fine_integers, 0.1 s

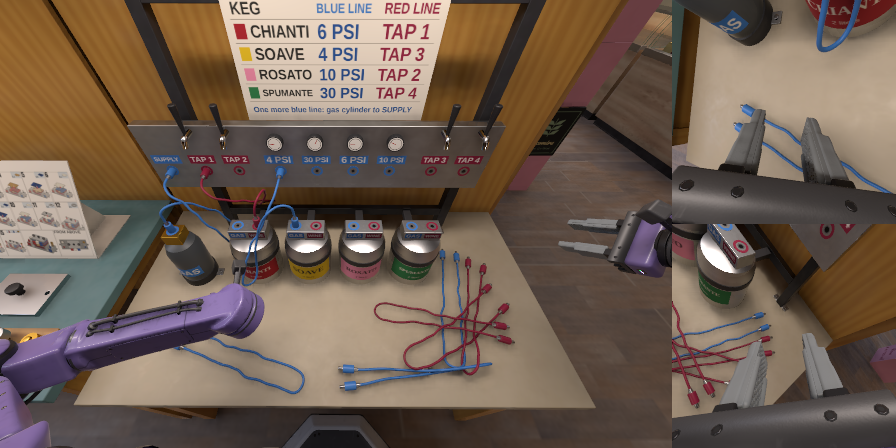R 460 -473 341, 69 32 -64, 71 -45 54, 38. L 387 272 140, 36 46 -81, -3 -86 -51, 38. Base. Head 1 48. Camera 129 1 739, 67 1 -74, 1 -100 0
46016,-47335,34053,22292,15589,12446,3795,38700,27154,13998,-25783,1664,-4702,3824,0,0,0,101,8380

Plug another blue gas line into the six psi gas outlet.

46026,-47341,34046,22295,15586,12441,3795,38135,29515,13298,-26008,-2697,-5248,3824,-6,1,3,99,8379
